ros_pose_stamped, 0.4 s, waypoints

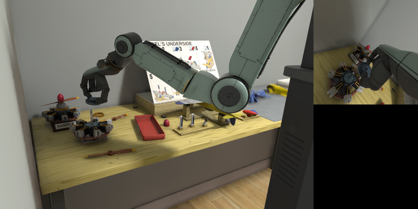R 447 467 933, 9 12 -99, 77 63 14, 15, tips 22 32 129, 23 79 130, 8 54 76, -14 52 67. Camera -414 446 1196, 92 -23 -31, -24 -97 2
pose: {position: {x: 0.4466, y: 0.4671, z: 0.9330}, orientation: {x: 0.427, y: 0.901, z: 0.072, w: 0.015}}
gripper: {position: 0.0147}
thumb: {thumb_x: 0.0221, thumb_y: 0.0324, thumb_z: 0.1291}
index: {index_x: 0.0235, index_y: 0.0787, index_z: 0.1301}
middle: {middle_x: 0.0079, middle_y: 0.0538, middle_z: 0.0759}
ring: {ring_x: -0.0135, ring_y: 0.0519, ring_z: 0.0671}

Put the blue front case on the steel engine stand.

pose: {position: {x: 0.4203, y: 0.4791, z: 0.9213}, orientation: {x: 0.425, y: 0.905, z: 0.028, w: -0.001}}
gripper: {position: 0.0001}
thumb: {thumb_x: 0.0231, thumb_y: 0.0428, thumb_z: 0.1246}
index: {index_x: 0.0253, index_y: 0.0676, index_z: 0.1256}
middle: {middle_x: 0.0079, middle_y: 0.0534, middle_z: 0.0762}
ring: {ring_x: -0.0135, ring_y: 0.0512, ring_z: 0.0675}
